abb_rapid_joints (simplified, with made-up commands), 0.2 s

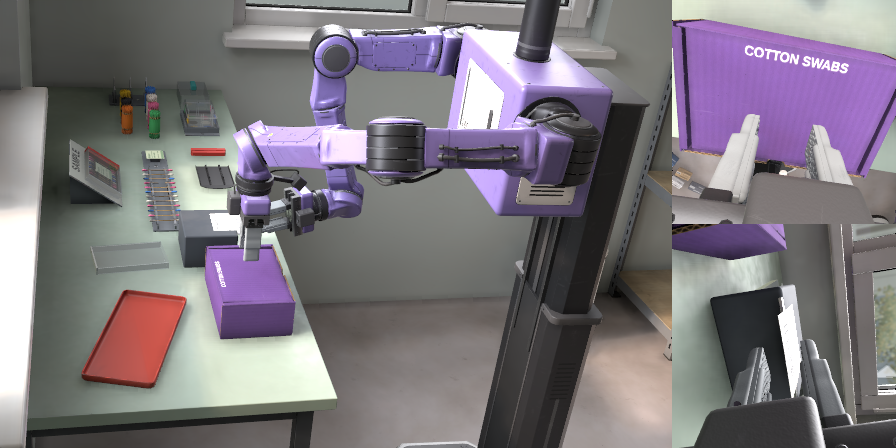R joints 93 4 0 109 -159 -119 125, 497 -204 77, 95 27 -14, 14 3 99, 28. L joints 94 10 66 73 -56 -81 88, 539 10 132, 0 0 -100, 6 -100 0, 40. Torso joints 835. Base. Camera 754 1572 1011, -21 -86 -46, -98 18 11
T_ROB_R: MoveAbsJ [93.2,3.5,-0.1,108.8,-158.7,-119.1,125.4], v10, fine, tool0;
T_ROB_R: g_MoveTo 27.5;
T_ROB_L: MoveAbsJ [93.5,9.8,66.0,73.3,-56.3,-81.4,87.8], v10, fine, tool0;
T_ROB_L: g_MoveTo 39.8;
Set_torso [835.1];
Set_base [0.0,0.0,0.0];

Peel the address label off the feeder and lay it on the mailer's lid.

T_ROB_R: MoveAbsJ [93.9,-0.6,-2.2,106.9,-156.2,-116.5,128.0], v100, fine, tool0;
T_ROB_L: MoveAbsJ [94.0,8.4,67.5,67.8,-53.2,-84.8,84.9], v150, fine, tool0;
